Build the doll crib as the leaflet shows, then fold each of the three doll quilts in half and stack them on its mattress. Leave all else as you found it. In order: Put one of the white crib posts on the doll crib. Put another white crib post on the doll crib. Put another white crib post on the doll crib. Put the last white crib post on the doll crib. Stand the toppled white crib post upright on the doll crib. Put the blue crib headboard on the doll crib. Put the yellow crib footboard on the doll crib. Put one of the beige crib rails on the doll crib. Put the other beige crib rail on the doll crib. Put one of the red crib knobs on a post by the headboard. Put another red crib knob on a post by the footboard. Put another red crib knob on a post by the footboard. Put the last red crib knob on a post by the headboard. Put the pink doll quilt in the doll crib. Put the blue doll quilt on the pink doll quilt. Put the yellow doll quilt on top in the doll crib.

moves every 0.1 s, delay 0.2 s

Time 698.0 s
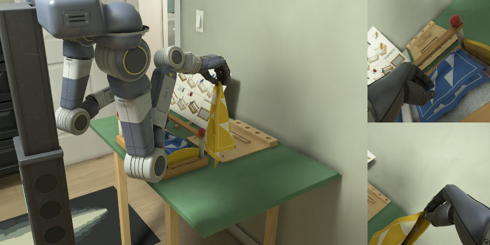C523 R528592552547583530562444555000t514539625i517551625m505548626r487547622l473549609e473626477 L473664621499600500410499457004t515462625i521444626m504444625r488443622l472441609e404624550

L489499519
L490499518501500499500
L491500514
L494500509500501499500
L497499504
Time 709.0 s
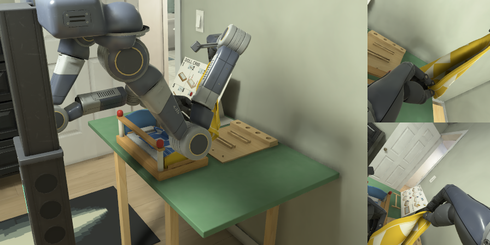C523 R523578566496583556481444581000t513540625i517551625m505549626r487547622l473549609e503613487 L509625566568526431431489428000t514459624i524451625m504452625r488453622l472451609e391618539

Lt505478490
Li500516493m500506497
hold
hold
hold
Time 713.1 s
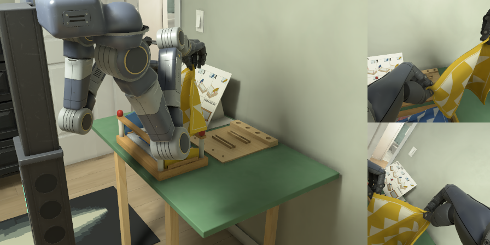C523 R505585577521588544534452581000t514540625i517551625m505548626r487547622l473549609e489618493 L479611606552580469425525439000t513457624i522450626m504452625r488453622l472451609e408625551

R486509510499507500500 L485495518509501503500
R487509509499508501500 L486494516509501503500
R487510508499508501500 L487494514510501503500
R487510507499508501500 L488495513510501503500
R488511506499508501500 L489496512510500503500
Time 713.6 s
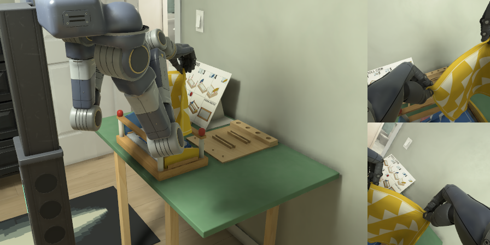C523 R498590584526589538546454576000t514540625i517551625m505548626r487547622l473549609e486618497 L471608617547587484422532446000t513457623i522450626m504452625r488453622l472451609e415626560

R488512506499507501500 L490497511510500503500
R488513506499507500500 L490497511510501503500
R489514506499508500500 L490498510510501503500
R489515506499508501500 L491500509510501503500
R489516505499508501500 L491500508509501503500
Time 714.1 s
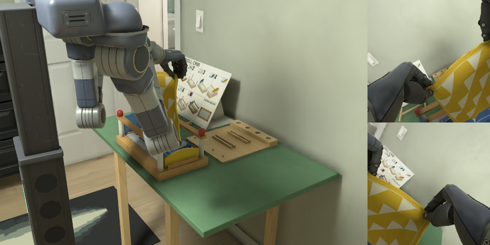C523 R491597588529590532558456569000t514540625i517551625m505548626r487547622l473549609e482617501 L465607626542591500420537454000t513457623i522450626m504451625r488453622l472451609e417626564

R490515504499507501500 L492500507509501502500
R491514503499506501500 L493500506508501502500
R493512503500504500500 L494502504506500502500
R494509502500502500500 L495503503504500501500
R495506501 L496503502
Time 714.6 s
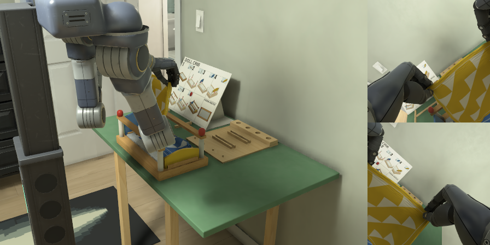C523 R486606591532591526568459561000t514540625i517551625m505548626r487547622l473549609e479617504 L460607631538591515417540462000t513457623i522450626m504451625r488453622l472451609e417626564

R496504501500501500500 L496503502
R497503501 L497503501
R498502500 L497502500
hold
hold
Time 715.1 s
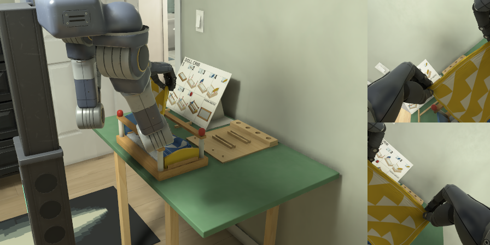C523 R483609593533591525569459559000t514540625i517551625m505548626r487547622l473549609e478617505 L458609633537591518417541463000t513457623i522450626m504451625r488453622l472451609e417626563

hold
hold
hold
R500499498 L500499498
hold
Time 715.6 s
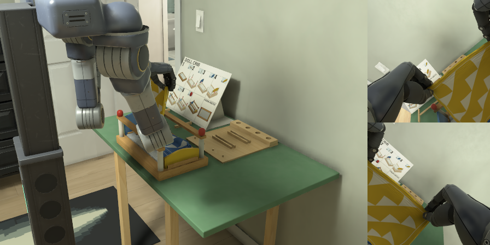C523 R483610593533591525569459559000t514540625i517551625m505548626r487547622l473549609e478617505 L458610633537591518417541463000t513457623i522450626m504451625r488453622l472451609e417626563

hold
hold
hold
hold
hold
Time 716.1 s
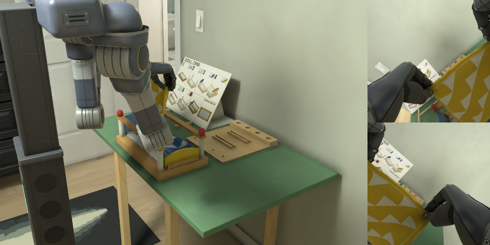C523 R483610593533591525569459559000t514540625i517551625m505548626r487547622l473549609e478617505 L458610633537591518417541463000t513457623i522450626m504451625r488453622l472451609e417626562

hold
R498500497 L497499497
R495501495 L494500495
R493502494501500499500 L491501493501500499500
R491502493 L490502492
R490504492500500499500 L489504492501500499500
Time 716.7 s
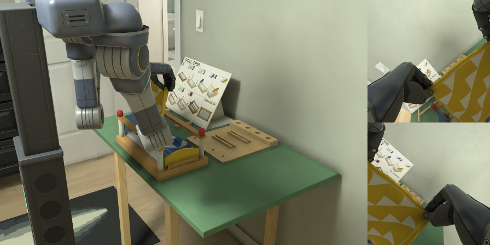C523 R482610592533591525569459559000t514540625i517551625m505548626r487547622l473549609e477617504 L457610633537591519417541463000t513457623i522450626m504451625r488453622l472451609e416626562

R491505492500500499500 L488505492501500499500
R491506493501500499500 L489506492501500499500
R492507494501500499500 L490507493
R493508494 L491508494500500499500
R494509495 L492508494
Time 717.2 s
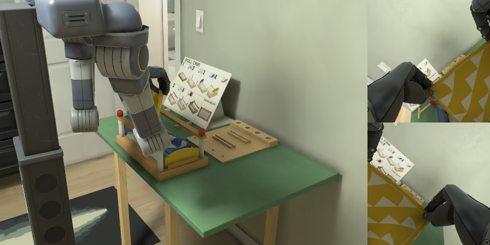C523 R478613589534590526568457559000t514540625i517551625m505548626r487547622l473549609e476619502 L451612629539590520418544464000t513457623i522450626m504451625r488453622l472451609e414626554

R495510496 L493510494
R496512496 L494511495
R497513496 L495512496
R498513497 L496513497
R501513498 L499513499500500501500
